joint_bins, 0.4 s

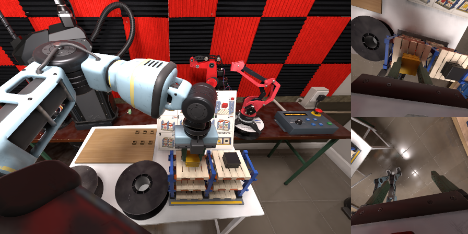R joints 111 87 -66 127 -77 107 -138, 338 -409 313, 0 -1 -100, 0 -100 1, 110. L joints 128 31 -104 114 98 -80 108, 430 108 218, 0 1 -100, 47 -88 -1, 39. Torso joints 431. Base. Head 27 40. Camera 177 39 600, 68 35 -64, 45 -89 0

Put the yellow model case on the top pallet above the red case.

128 128 128 128 128 128 128 255 126 128 127 128 125 129 127 67 128 128 128 128 128 128
